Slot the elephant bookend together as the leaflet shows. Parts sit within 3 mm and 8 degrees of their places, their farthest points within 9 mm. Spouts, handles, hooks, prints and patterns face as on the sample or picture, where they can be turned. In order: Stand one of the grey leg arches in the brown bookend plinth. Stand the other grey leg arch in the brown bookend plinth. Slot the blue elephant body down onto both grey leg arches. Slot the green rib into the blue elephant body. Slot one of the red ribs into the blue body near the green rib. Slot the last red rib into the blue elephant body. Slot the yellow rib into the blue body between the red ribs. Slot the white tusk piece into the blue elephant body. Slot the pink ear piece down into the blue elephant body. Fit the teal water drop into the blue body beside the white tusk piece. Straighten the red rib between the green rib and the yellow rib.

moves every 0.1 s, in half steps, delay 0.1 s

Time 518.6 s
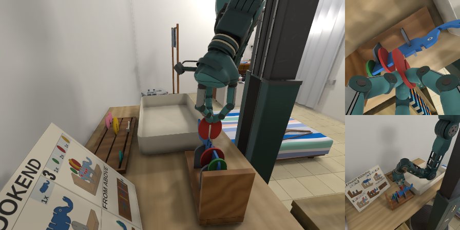C525 R524546341502600506584495554001t500494651i511507652m494503651e547526400

R501524502
R500528500
R500532500
R500534500
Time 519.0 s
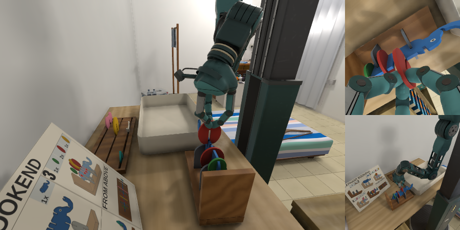C525 R524551341502600506584495554001t500494651i511507652m495503651e548527403

R500536500
R499538498
R499534498
R500530500
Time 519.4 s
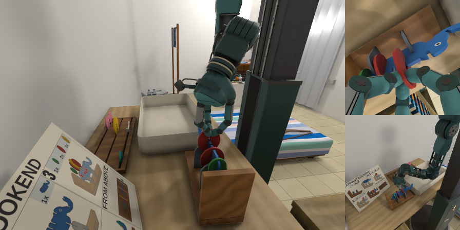C525 R524559341502600506584495554001t500494651i511507652m495503651e548527406

R500520500
R499510498
hold
hold
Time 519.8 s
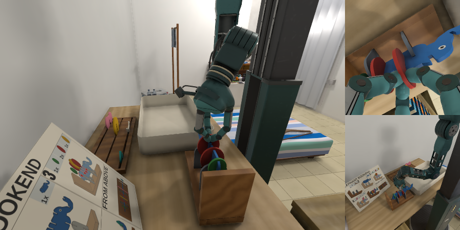C525 R525561341502600506584495554001t500494651i511507652m495503651e549527408

Rm524486480
Rt500512492i478487485m517490487
Rt500499498i493496495m502499496
Rt500489502i503502500m491505502
Rt500489502i505503500m490506502
Rt500490503m490506503
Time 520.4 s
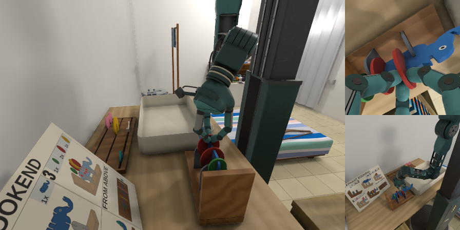C525 R524561341502600506584495554012t500485652i514508652m489506651e549527408

Rt500496501i504502501
Rm498501500
R500498500
R500484500
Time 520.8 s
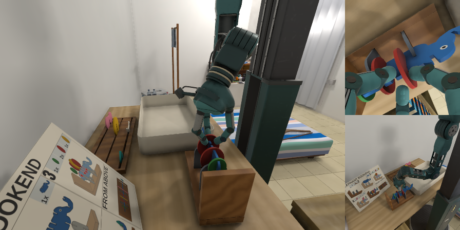C525 R525561341502600506584495554021t500481653i517510652m484509652e549527408

R499472498i500500501
R500474487i499499500
R500486481
R500504485
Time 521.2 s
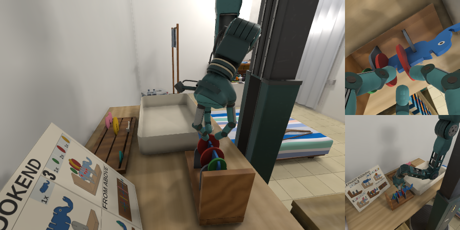C525 R525556338502600505584496554021t500481653i517510653m484509652e548527404

R501520496
R501528502
R501528502i498499499
R500514500
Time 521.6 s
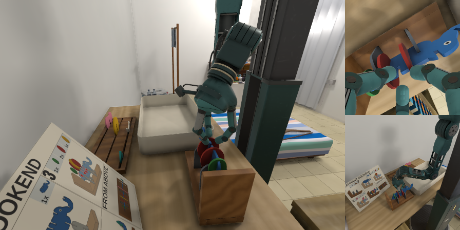C525 R525560339502600506584495554021t500481653i517510652m484509652e548527405

R499500496i498499500
R499498496i498499500
Ri497498500
Ri496498499
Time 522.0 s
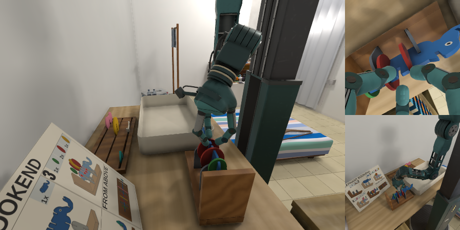C525 R525560338502600506584495554021t500481653i517510653m484509652e548527405

hold
R499500498t500497500i499499499m498501501
R499486498t500492500i505503499m493504501
R494474502500502500500t500492500i507504499m493504500
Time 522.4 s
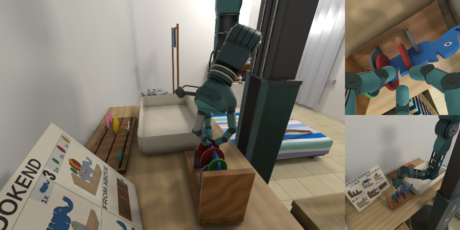C525 R524558338502600505584496554028t500477653i518510652m481511653e548527404

R472472519500512500500
R449480539500524500500
R432494557500532500500
R421506564501536502500
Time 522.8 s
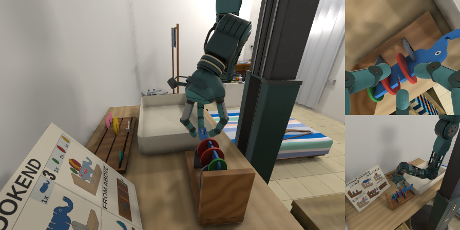C525 R513555347503600505592495538037t500473653i523513652m477513652e547527406

R417512565499538502500
R417512563499538502500
R416512561501538502500
R417514563501538504500
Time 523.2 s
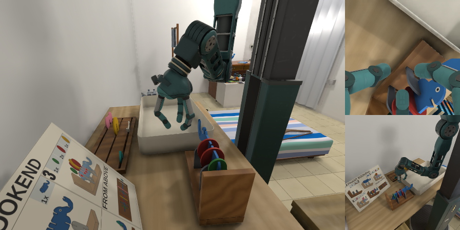C525 R497558359504600503599496514037t500473653i523514652m477513652e546527409

R417512563501538504500
R417512563501536502500
R414512562499536502500
R415512564501538504500
